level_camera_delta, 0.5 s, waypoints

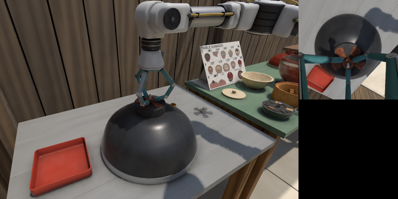R 6 315 516, 0 100 0, 57 0 -82, 26, tips 0 -20 166, 16 10 166, -17 10 167. Base. Camera 487, 0 49 87, 100 -1 0

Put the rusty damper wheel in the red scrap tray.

R499469500501500500485t500507497i492496496m508496495
